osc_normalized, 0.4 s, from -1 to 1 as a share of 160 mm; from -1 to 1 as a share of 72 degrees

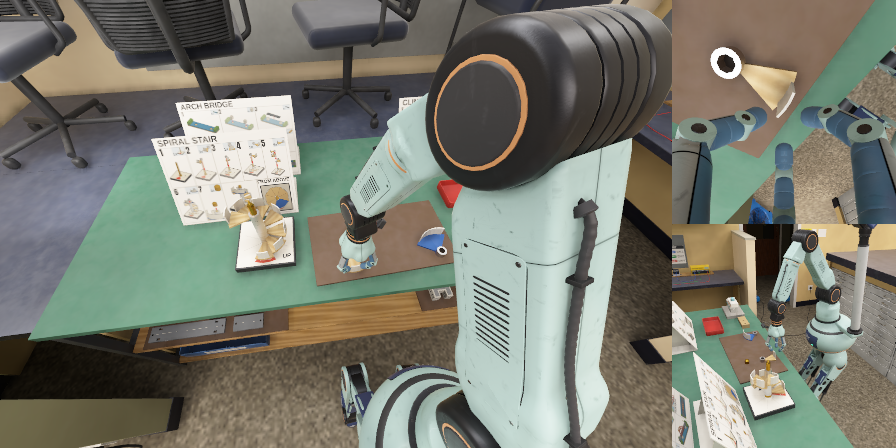R 356 104 85, 0 1 -100, -100 -7 0, 36, tips 0 -26 147, 23 13 147, -22 13 146. Base. Camera 44 198 726, 58 -7 -81, -13 -99 0

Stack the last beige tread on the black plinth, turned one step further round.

[0.000, 0.000, 0.000, 0.000, 0.000, 0.000, 0.50, 0.000, 0.000, 0.000, 0.000, 0.000, 0.000, 0.000, 0.000, 0.000, -0.004, -0.081, 0.000]
